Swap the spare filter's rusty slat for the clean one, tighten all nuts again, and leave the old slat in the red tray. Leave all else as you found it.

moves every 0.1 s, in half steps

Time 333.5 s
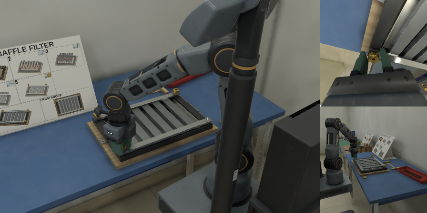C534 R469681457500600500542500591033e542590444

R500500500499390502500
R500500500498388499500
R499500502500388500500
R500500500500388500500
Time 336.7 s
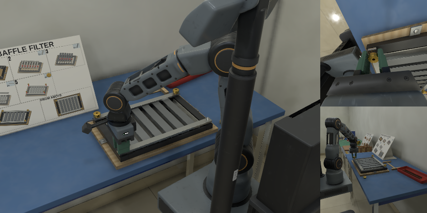C534 R469681457500600500465500594023e542590444

R502500501501612498500
R502500501501612498500
R502500501501612498500
R502500501501612498500
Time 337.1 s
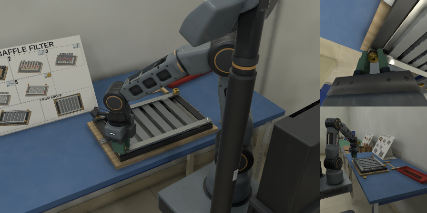C534 R469681457500600500548500588023e542590444

R502500501502612499500
R500500500502612499500
R500500500501610498500
R500500500501612498500
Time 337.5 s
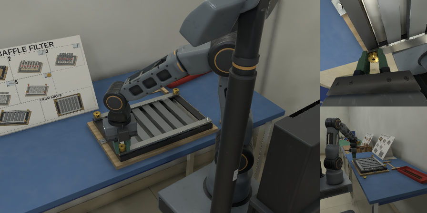C534 R469681458500600500597500523023e542590444

R500500500502612499500
R500500500502612499500
R500500500501612498500
R500500500501610498500
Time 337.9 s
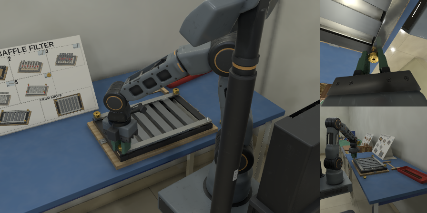C534 R469681458500600500587500451023e542590444

R500500500501610498500
R500500500501586498500
R500500500500542500500
hold
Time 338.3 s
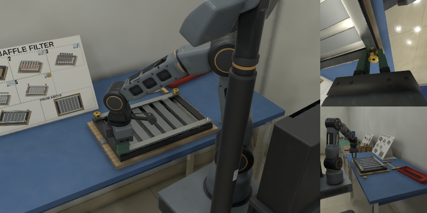C534 R469681457500600500536500407023e542590444

hold
R500500500500500500510
hold
hold
hold
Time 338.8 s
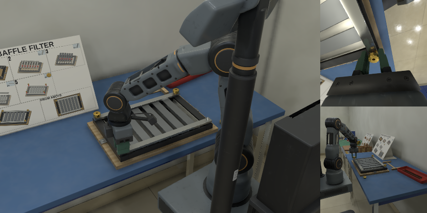C534 R469681457500600500534500406026e542590444

hold
hold
R500500500500492500500
R500500500500454500500
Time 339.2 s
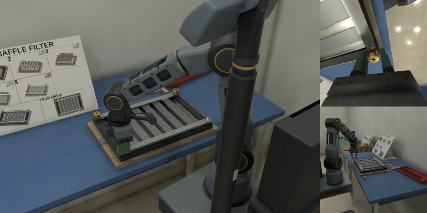C534 R469681457500600500540500409033e542590444

R500498500500412500500
R500498500500392500500
R500500500500388500500
R500500500500388500500
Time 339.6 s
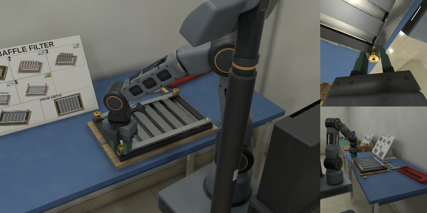C534 R469681457500600500594500466033e542590444

R500500500498388499500
R500500500498388499500
R499500502500388500500
R502500501500388500500
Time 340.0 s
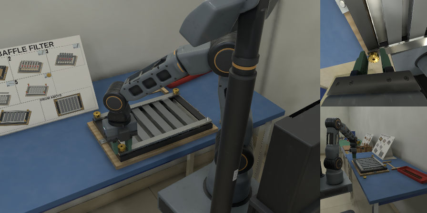C534 R469681458500600500588500548033e542590444

R502500501498390499500
R500500500498390499500
R500500500500388500500
R500500500500388500500
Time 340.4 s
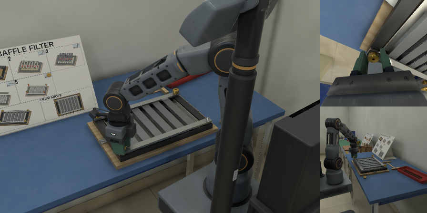C534 R469681457500600500522500597033e542590444

R500500500498388499500
R500500500498388499500
R500500500499390502500
R500500500499390502500
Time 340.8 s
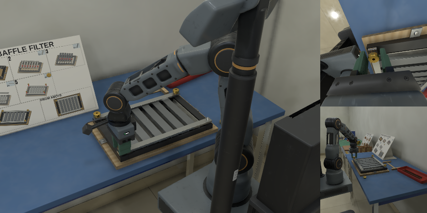C534 R469681457500600500442500582033e542590444

R500500500500388500500
R500500500500388500500
R500500500498388499500
R500500500498388499500
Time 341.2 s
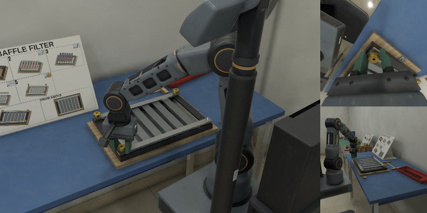C534 R469681457500600500401500510033e542590444

R499500502500390500500
R500498500499390502500
R500498500499388502500
R500500500500388500500
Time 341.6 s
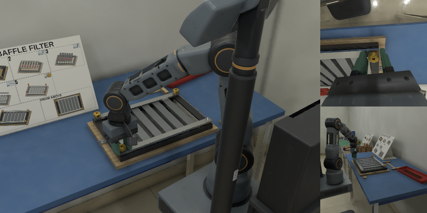C534 R469680458500600500426500433033e542590444

R500500500500396500467
R500500500498436499500
R502500501500478500500
hold
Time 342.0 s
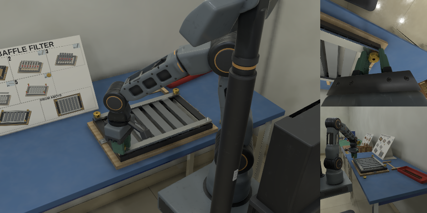C534 R469681457500600500458500409024e542590444

R500500500500500500500
hold
R500500500500508500500
R500500500500548500500
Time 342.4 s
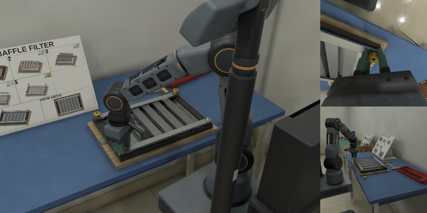C534 R469681457500600500451500413023e542590444

R500500500500590500500
R500500500500608500500
R499500502500610500500
R499500502500612500500
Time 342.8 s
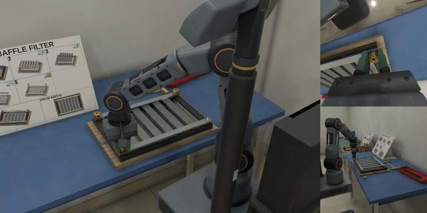C534 R469681457500600500403500474023e542590444

R499500502501612498500
R499500502502610499500
R499500502502612499500
R500500500501612498500
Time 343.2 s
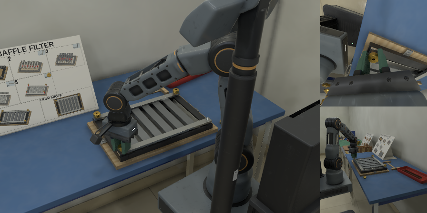C534 R469681457499600500417500556023e542590444

R500500500501612498500
R502500501501612498500
R502500501501612498500
R502500501501610498500
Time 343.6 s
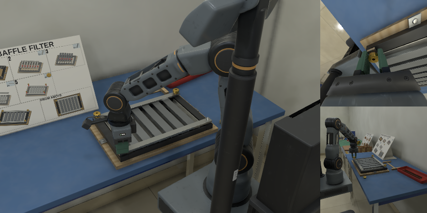C534 R469681457499600500486500599023e542590444

R502500501501610498500
R502500501501612498500
R502500501501612498500
R502500501501612498500
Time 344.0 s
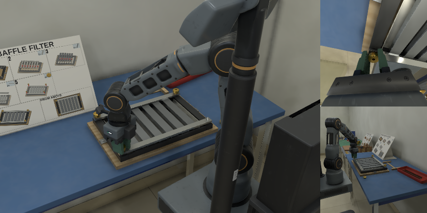C534 R469681458499600500556501583023e542590444

R502500501501612498500
R500500500501612498500
R500500500501612498500
R500500500501612498500
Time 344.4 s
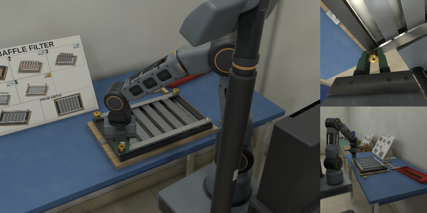C534 R469681458499600500600501502023e542590444

R500500500501612498500
R500500500501610498500
R500500500501610498500
R500500500501612498500
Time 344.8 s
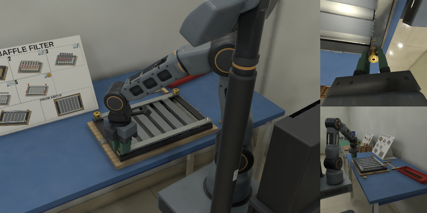C534 R469681458499600500568501427023e542590444

R500500500501604498500
R500500500501564498500
R500500500501524498500
hold
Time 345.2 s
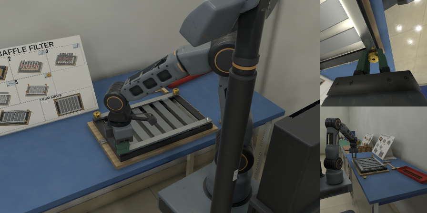C534 R469681457499600500533500406023e542590444

hold
R500500500501498498510
hold
hold
hold
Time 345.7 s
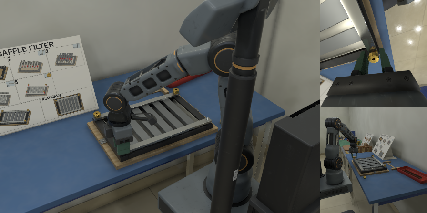C534 R469681457500600500534500406033e542590444

R500500500500492500500
R500500500500454500500
R500500500498412499500
R500500500498392499500
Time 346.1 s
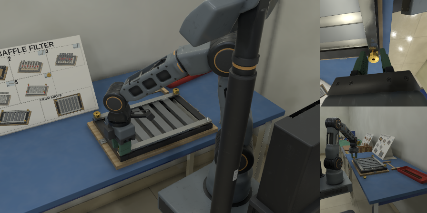C534 R469681457500600500556500417033e542590444

R499498502498388499500
R502498501499388502500
R502500501499390502500
R500500500500390500500
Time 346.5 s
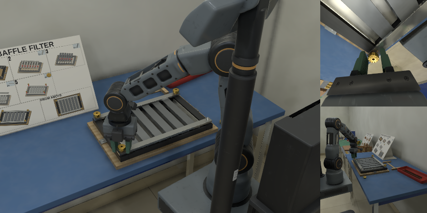C534 R469681458499600500600501497033e542590444

R498500499498388499500
R500500500498388499500
R502500501500388500500
R500500500500388500500
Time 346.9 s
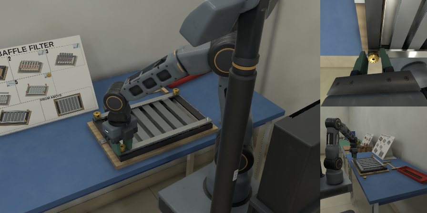C534 R469681458500600500569500573033e542590444

R500500500500388500500
R500500500498388499500
R500500500498390499500
R499500502500390500500
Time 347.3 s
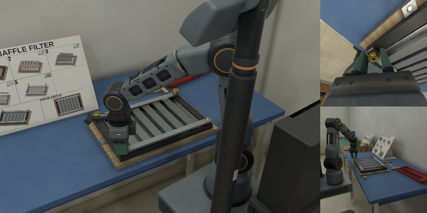C534 R469681457500600500501500600033e542590445

R500500500499388502500
R500500500498388499500
R500500500500388500500
R500500500500388500500
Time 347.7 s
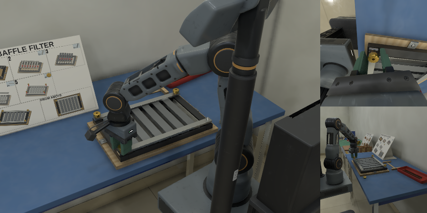C534 R469681458500600500419500559033e542590445

R502498501500390500500
R500500500498390499500
R500500500498388499500
R500500500498388501500
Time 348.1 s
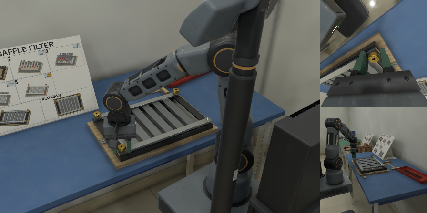C534 R469681458500600500402500479033e542590445

R500500500499388502500
R500500500500388500500
R500500500500396500467
R500500500500436500500
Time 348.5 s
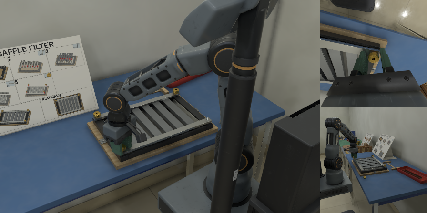C534 R469681457500600500449500414033e542590444

R500500500500478500500
hold
hold
hold
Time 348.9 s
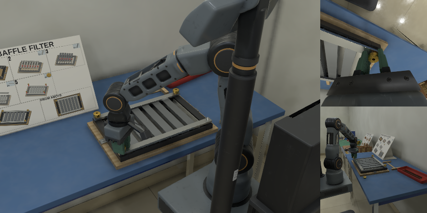C534 R469681457500600500458500409024e542590444

hold
hold
R500500500500508500500
R500500500500548500500
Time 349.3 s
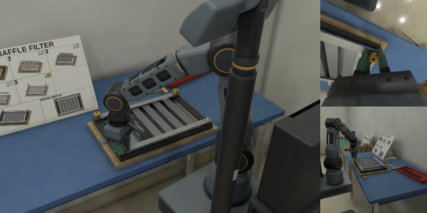C534 R469681457500600500452500413023e542590444

R500500500500590500500
R500500500500608500500
R500500500500610500500
R500500500502610501500
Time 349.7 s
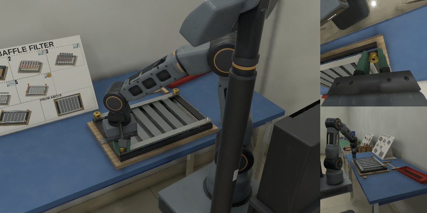C534 R469681457500600500407500464023e542590445

R500500500502612501500
R500500500502612501500
R500500500502612499500
R500500500501612498500
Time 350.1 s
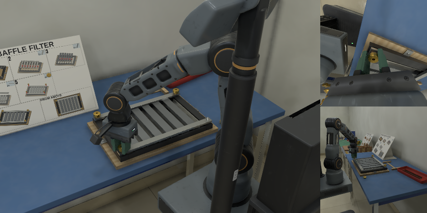C534 R469681457500600500417500555023e542590444

R500500500501612498500
R500500500501612498500
R500500500501612498500
R500500500501610498500
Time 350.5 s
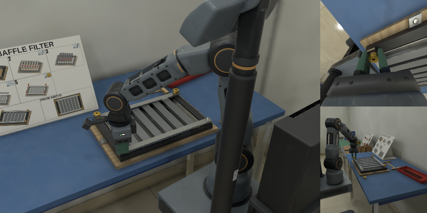C534 R469681457500600500486500599023e542590444

R500500500501612498500
R500500500502612499500
R500500500502612499500
R500500500502612499500
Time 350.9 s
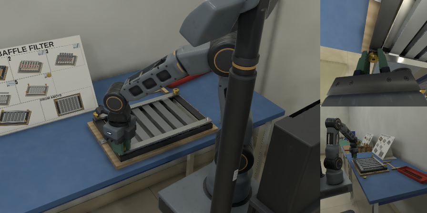C534 R469681457500600500565500576023e542590444

R500500500502612501500
R500500500502610499500
R500500500501610498500
R500500500501612498500
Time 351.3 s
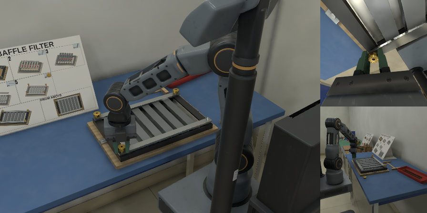C534 R469681457500600500599500513023e542590444

R500500500502612499500
R500500500502612499500
R500500500501612498500
R500500500500612500500
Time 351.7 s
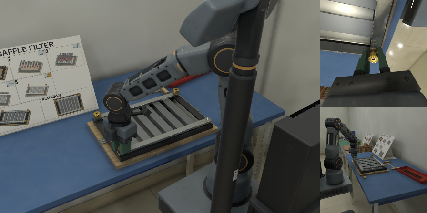C534 R469681457500600500568500426023e542590445

R500500500501604498500
R500500500501564498500
R500500500500522500500
hold
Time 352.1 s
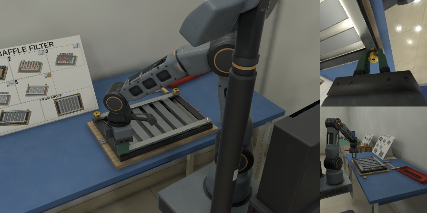C534 R469681457500600500534500406023e542590445

hold
R500500500500500500510
hold
hold
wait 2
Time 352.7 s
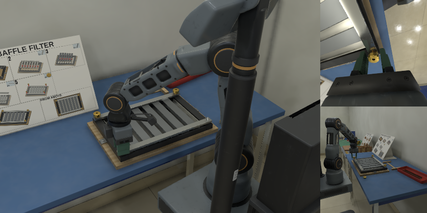C534 R469681457500600500534500406032e542590445

hold
R502498501500474500500
R502498501500428500500
R500500500500396500500
